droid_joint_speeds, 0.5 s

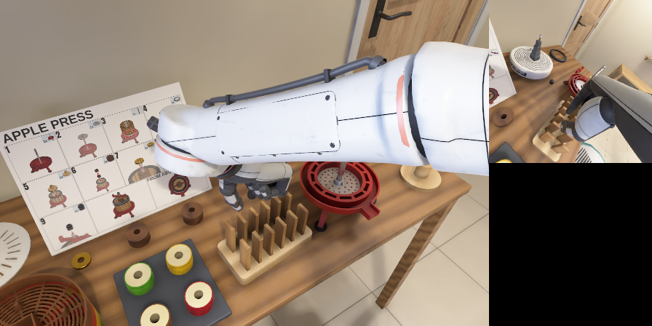R joints -46 21 99 -64 82 95, 546 300 182, 5 3 -100, 59 -81 1, 8, tips 21 44 177, 22 84 178, 9 62 106, -14 57 93, -30 55 85. Torso joints 488. Base. Camera 95 372 711, 72 -11 -69, -15 -99 0

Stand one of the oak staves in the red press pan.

[-0.08, 0.28, -0.28, 0.03, 0.32, 0.07, 0.99, -0.001, 0.005, 0.000, -0.001, 0.003, 0.000, -0.001, 0.000, 0.000, 0.001, 0.000, 0.002, 0.001, 0.002, 0.000, 0.000, 0.000, 0.000, 0.000]
